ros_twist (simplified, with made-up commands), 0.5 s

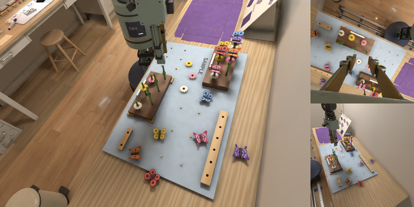R 639 231 1056, 0 0 -100, -100 8 0, 52. Base. Camera 1179 317 1531, -53 -17 -83, -7 99 -15

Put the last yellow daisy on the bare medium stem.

twist: {linear: {x: -0.133, y: 0.105, z: -0.127}, angular: {x: 0.00, y: 0.00, z: 0.04}}
gripper: {position: 0.052}
cmd_vel: {linear: {x: 0.001, y: 0.000}, angular: {z: 0.000}}
